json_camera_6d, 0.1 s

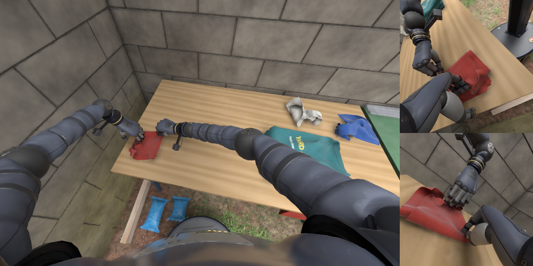R -217 7 821, -46 34 82, -80 -55 -22, 0, tips 10 45 123, 17 50 125, 7 45 63, -11 43 56, -22 42 51. L -349 37 784, -27 53 80, -96 -23 -18, 45, tips 15 -17 124, 21 -77 125, 4 -77 126, -12 -77 122, -28 -79 109. Base. Head -5 55. Camera 1496, 0 -57 -82
{"right": {"position": [-0.217, 0.007, 0.821], "rotation": [-0.374, 0.761, -0.530, -0.805, -0.550, -0.222], "gripper": 0.000, "thumb": [0.010, 0.045, 0.123], "index": [0.017, 0.050, 0.125], "middle": [0.007, 0.045, 0.063], "ring": [-0.011, 0.043, 0.056], "little": [-0.022, 0.042, 0.051]}, "left": {"position": [-0.349, 0.037, 0.784], "rotation": [-0.089, 0.815, -0.573, -0.958, -0.228, -0.176], "gripper": 0.045, "thumb": [0.015, -0.017, 0.124], "index": [0.021, -0.077, 0.125], "middle": [0.004, -0.077, 0.126], "ring": [-0.012, -0.077, 0.122], "little": [-0.028, -0.079, 0.109]}, "base": [0.000, 0.000, 0.000], "head": [-0.087, 0.960]}

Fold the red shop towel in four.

{"right": {"position": [-0.217, 0.008, 0.822], "rotation": [-0.374, 0.761, -0.530, -0.805, -0.550, -0.222], "gripper": 0.000, "thumb": [0.019, 0.073, 0.108], "index": [0.023, 0.018, 0.106], "middle": [0.007, 0.045, 0.063], "ring": [-0.011, 0.043, 0.055], "little": [-0.022, 0.042, 0.051]}, "left": {"position": [-0.366, 0.035, 0.787], "rotation": [-0.089, 0.815, -0.573, -0.957, -0.230, -0.177], "gripper": 0.044, "thumb": [0.015, -0.017, 0.124], "index": [0.021, -0.077, 0.125], "middle": [0.004, -0.077, 0.125], "ring": [-0.012, -0.077, 0.122], "little": [-0.028, -0.078, 0.109]}, "base": [0.000, 0.000, 0.000], "head": [-0.085, 0.960]}
